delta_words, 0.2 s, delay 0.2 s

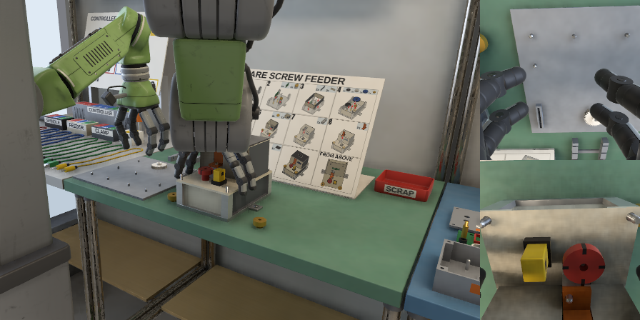R -45 274 764, 0 100 -1, -84 0 54, 126, tips 18 -82 142, 18 81 142, -18 81 142, -18 -81 142. L -217 232 877, 5 100 7, -82 0 58, 60, tips 18 38 146, 18 -38 147, -18 -38 146, -18 38 147. Base. Camera 335, 1 29 96, 100 -3 0

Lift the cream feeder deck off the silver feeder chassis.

R down 3 near 1 tipaway 0t500501501i500500501m500497502r500503502 L right 0 open 1t500500500i500500500m500500500r500500500 B500500500
